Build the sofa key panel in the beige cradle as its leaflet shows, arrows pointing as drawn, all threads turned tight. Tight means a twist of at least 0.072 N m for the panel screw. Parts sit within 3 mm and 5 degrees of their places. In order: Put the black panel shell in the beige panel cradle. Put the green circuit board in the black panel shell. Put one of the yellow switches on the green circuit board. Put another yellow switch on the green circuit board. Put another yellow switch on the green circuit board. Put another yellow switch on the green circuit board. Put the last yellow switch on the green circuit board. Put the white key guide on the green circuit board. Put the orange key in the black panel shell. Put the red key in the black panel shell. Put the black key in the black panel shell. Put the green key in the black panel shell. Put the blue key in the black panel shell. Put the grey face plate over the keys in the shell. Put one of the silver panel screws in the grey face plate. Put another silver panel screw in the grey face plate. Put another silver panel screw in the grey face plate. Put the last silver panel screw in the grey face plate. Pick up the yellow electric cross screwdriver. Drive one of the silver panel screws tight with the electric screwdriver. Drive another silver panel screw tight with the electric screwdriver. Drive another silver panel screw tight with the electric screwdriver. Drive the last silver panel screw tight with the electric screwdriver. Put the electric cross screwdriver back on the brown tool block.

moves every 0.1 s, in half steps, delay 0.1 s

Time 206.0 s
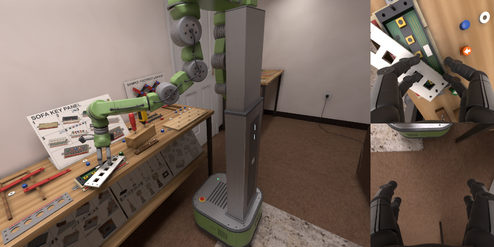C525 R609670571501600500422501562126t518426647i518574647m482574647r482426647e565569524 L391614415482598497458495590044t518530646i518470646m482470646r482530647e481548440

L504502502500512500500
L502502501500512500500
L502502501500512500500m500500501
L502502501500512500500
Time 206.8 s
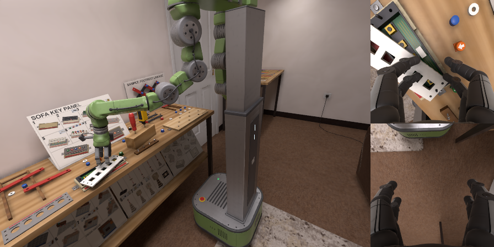C525 R609670571501600500422501562126t518426647i518574647m482574647r482426647e565569524 L390614416482598500473495596044t518530646i518470646m482469647r482530647e481547439

hold
hold
Lm500501499
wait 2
L505502498
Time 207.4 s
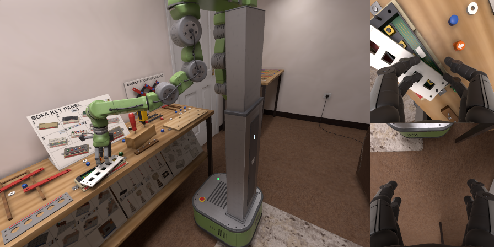C525 R609670571501600500422501562126t518426647i518574647m482574647r482426647e565569524 L390614416482598500474495596044t518530646i518470646m482470646r482530647e481547439

hold
hold
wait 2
L506500496
L509498495
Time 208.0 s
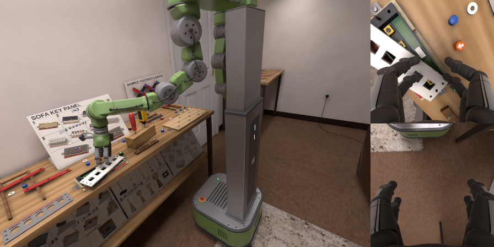C525 R609670571501600500422501562126t518426647i518574647m482574647r482426647e565569524 L390614417482598500474495597044t518530646i518470646m482470646r482530647e481547439

L509492495
L507488494501498498500t500503500i500497500m500497500r500503500
L507490486502484496500t500508500i500492500m500492500r500508500
L509496476503468495500
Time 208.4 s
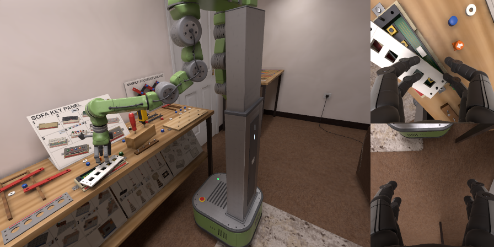C525 R609670571501600500422501562126t518426647i518574647m482574647r482426647e565569524 L391611415483598499470495595049t518532646i518468646m482468646r482532647e480546439

L508500468502458492500
L509500467502456492500
L509500467503456493500
L509500467504454491500
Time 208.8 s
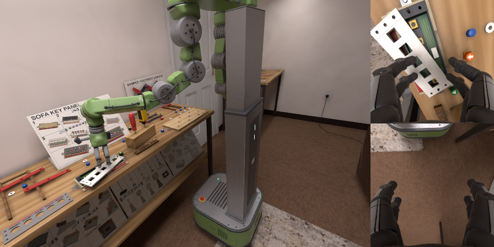C525 R609670571501600500422501562126t518426647i518574647m482574647r482426647e565569524 L391611409489599496441496581059t518538646i518462646m482463646r482538647e477545436

L509498467504454491500
L509498467505456494500
L511500467505456494500
L511498467505456494500
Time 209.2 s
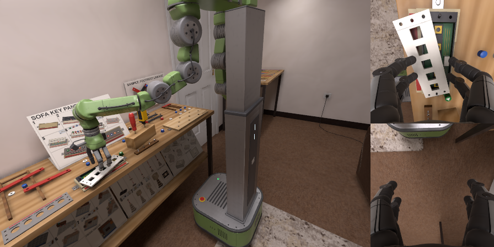C525 R609670571501600500422501562126t518426647i518574647m482574647r482426647e565569524 L392611402495600497418498557059t518538646i518462646m482463646r482538647e472543432

L511500472507462494500
L508504477506468496500
L509502486
L506500496500494500500
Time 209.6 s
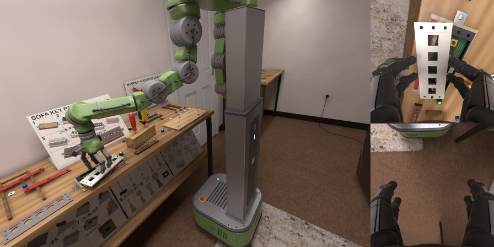C525 R609670571501600500422501562126t518426647i518574647m482574647r482426647e565569524 L393611398498600500407498537059t518538646i518462646m482463646r482538647e469541429

hold
hold
hold
hold
hold
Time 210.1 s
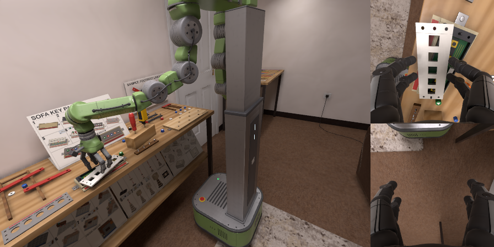C525 R609670571501600500422501562126t518426647i518574647m482574647r482426647e565569524 L393611398498600500407498536059t518538646i518462646m482463646r482538647e469542429

L506500501
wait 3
L507508499503502499500
L504516500503504499500
L504518500
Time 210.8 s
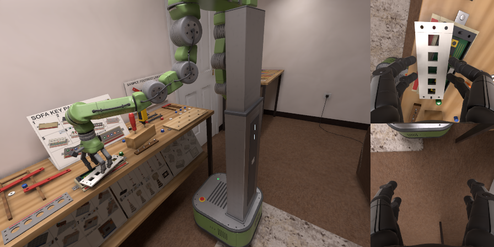C525 R609670571501600500422501562126t518426647i518574647m482574647r482426647e565569524 L393612398499600501407498538059t518538646i518462646m482463646r482538647e469542428

L504514500
L507512499
L509508500
hold
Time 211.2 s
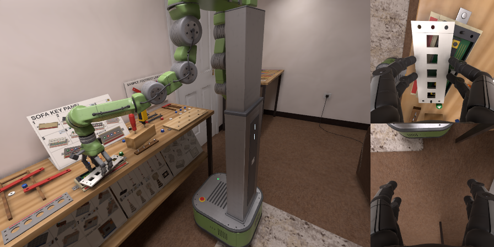C525 R609670571501600500422501562126t518426647i518574647m482574647r482426647e565569524 L393615399499600501408498538059t518538646i518462646m482463646r482538647e468542428

L507502499
Lt500498500i500503500m500502500r500497500
Lt500495500i500505500m500505500r500495500
hold
Lt500495500i500505500r500495500
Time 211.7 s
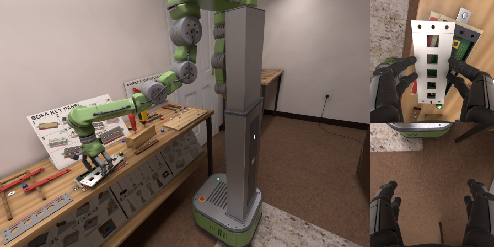C525 R609670571501600500422501562126t518426647i518574647m482574647r482426647e565569524 L393615399499600501408498538055t518535646i518464646m482464646r482536647e468542428

Lt500496500i500500501m500499500r500495500
Lm500499500r500495500
Lt500499500i500502500m500501500r500498500
Lt500493499i500513498m500513499r500489498
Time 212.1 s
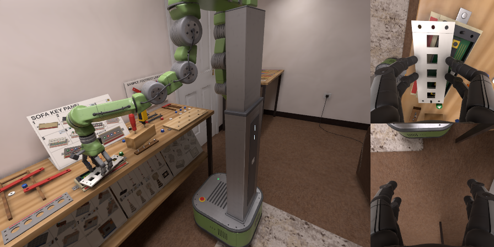C525 R609670571501600500422501562126t518426647i518574647m482574647r482426647e565569524 L392614399498600501408498538051t518531646i518464647m482464646r482534647e468542428

Lt500486496i500523494m500523495r500479494
Lt500481494i500530491m500530492r500472491
hold
Lm500529492
Lr500472492
L507502499
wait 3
L507500499
L507498499
L507496499497500501500
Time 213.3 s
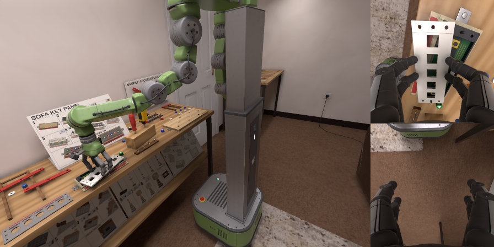C525 R609670571501600500422501562126t518426647i518574647m482574647r482426647e565569524 L393614399499600501408498538050t518531646i518465647m482465647r482534647e469542428

L506494501495500502500
L506492501494500504500
L506490501492500503500
L506492501492500503500
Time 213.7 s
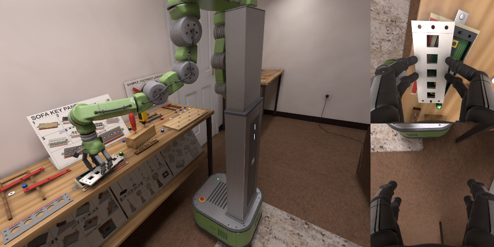C525 R609670571501600500422501562126t518426647i518574647m482574647r482426647e565569524 L393613399497600496408499538050t518531646i518465647m482465647r482534647e471543431

L506494501
R505504498
hold
hold
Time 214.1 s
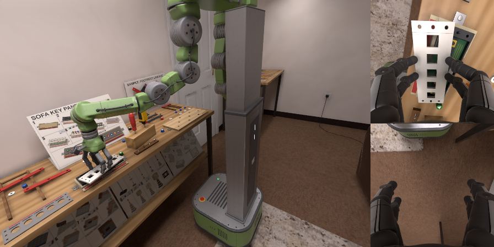C525 R609670571501600500422501562126t518426647i518574647m482574647r482426647e565569524 L393612399496600494408499538050t518531646i518465647m482465647r482534647e472544432

L502500501500506500500
L496502503500512500500
L493502506500516500500
L490500507500518500500
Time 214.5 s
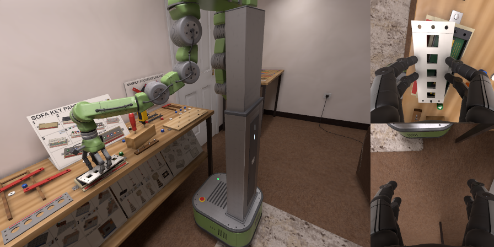C525 R609670571501600500422501562126t518426647i518574647m482574647r482426647e565569524 L391612400496600494411499545050t518531646i518465647m482465647r482534647e470543431

L489500508502520501500
L491500509502520501500
L494500508500518500500
L497500505500514500500
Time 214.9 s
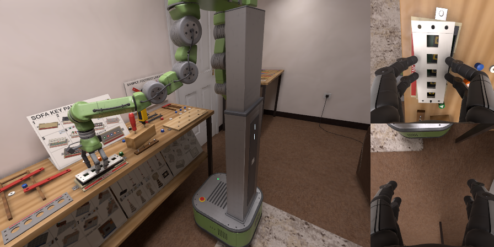C525 R609670571501600500422501562126t518426647i518574647m482574647r482426647e565569524 L387612402495600495418499558050t518531646i518465647m482465647r482534647e468542432

L500500504502510501500
L501498503502506501500
L504500500500504500500
hold
